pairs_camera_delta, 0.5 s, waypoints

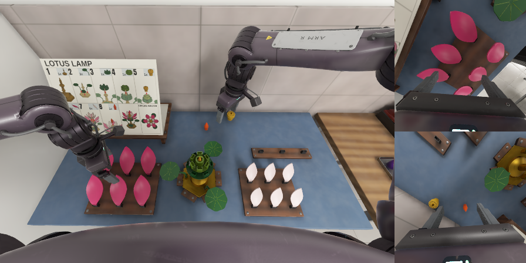R 118 -71 631, -5 54 84, -72 56 -41, 80. L -297 120 539, 0 58 82, 49 71 -51, 104. Base. Head 0 54. Camera 627, 0 -58 -81

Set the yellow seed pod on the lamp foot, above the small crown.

R: position x=+50 y=-52 z=+99 rotation rx=+1.7 ry=+23.0 rz=+32.4 | L: position x=+0 y=+0 z=+0 | base forward=+0 left=+0 turn_left=+0.0 | head pan=+0.1 tilt=+0.0
